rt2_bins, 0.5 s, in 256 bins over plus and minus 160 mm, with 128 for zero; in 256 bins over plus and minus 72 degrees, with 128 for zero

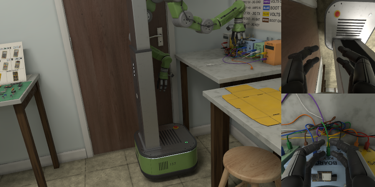R 581 -76 939, 1 0 -100, -4 100 0, 9, tips 19 -15 145, 18 11 145, -18 14 145, -18 -15 145. L 57 192 600, -25 0 -97, 0 -100 0, 50, tips 18 33 146, 18 -33 146, -18 -33 146, -18 33 146. Base. Camera -407 -1714 1305, 14 93 -35, 98 -19 -10

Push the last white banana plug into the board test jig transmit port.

0 76 102 133 128 128 203 192 128 127 129 128 129 128 128 129 128 128 126 128 128 128 128 128 128 128 153 128 128 128 128 128 128 128 128 128 128 128 128 128 128 128
